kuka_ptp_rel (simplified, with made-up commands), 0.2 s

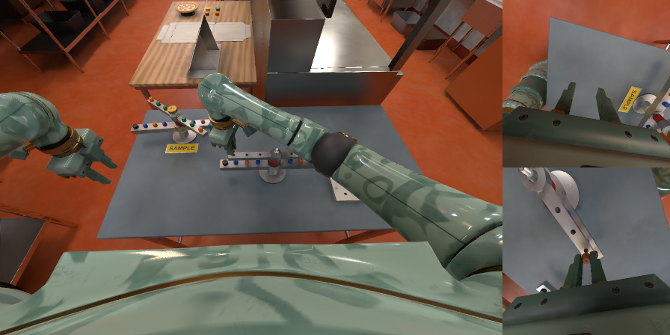R joints 60 -7 -64 71 97 -135 45, 448 54 157, 0 -7 -100, -94 34 -2, 15. L joints 19 72 -21 118 112 -115 -18, 350 396 187, 0 -2 -100, 100 1 0, 39. Torso joints 444. Base. Camera 102 -2 615, 51 -1 -86, -3 -100 0

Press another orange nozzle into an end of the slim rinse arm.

R: PTP_REL {A1 -0.57, A2 0.50, A3 -0.09, A4 0.44, A5 -0.61, A6 0.47, A7 -0.43}
R: GRIP(0.0)
